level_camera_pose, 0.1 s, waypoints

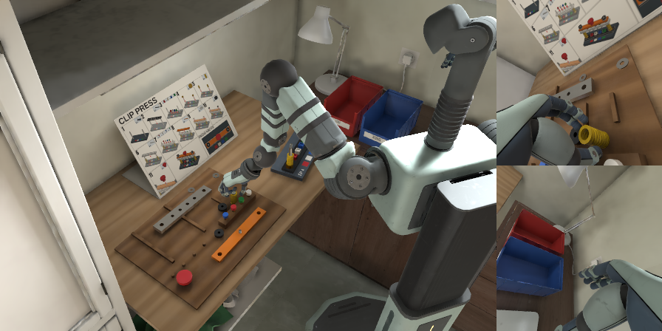R 671 774 1260, 0 100 0, -30 0 95, 81, tips 13 -10 103, 18 89 104, 3 90 105, -11 90 102. L -51 1040 972, 0 100 0, 100 0 -5, 32, tips 13 -17 104, 20 -61 105, 5 -62 105, -9 -34 56. Base. Camera 1091, 0 69 73, 100 0 0
R668693565500600500470500595081t500500500i500500500m500500500r500500500 L487760493500600500600500495032t500500500i500500500m500500500r500500500 B500500500

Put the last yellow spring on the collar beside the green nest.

L487760493501600501600500494033i500501500m500500499r500500499
